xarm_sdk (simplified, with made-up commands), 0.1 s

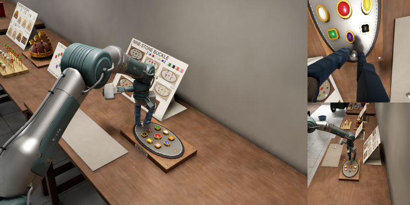R 706 127 56, -1 2 -100, -78 62 1, 27. Base. Camera -77 -452 785, 71 46 -54, 58 -81 7
arm.set_servo_cartesian([705.6, 126.7, 56.0, 179.2, 0.5, -128.6])
arm.set_gripper_position(253)
base.move(0.0, 0.0, 0.0)

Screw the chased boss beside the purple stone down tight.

arm.set_servo_cartesian([703.3, 120.2, 55.7, 178.7, -0.1, -101.1])
base.move(0.1, -0.1, 0.0)
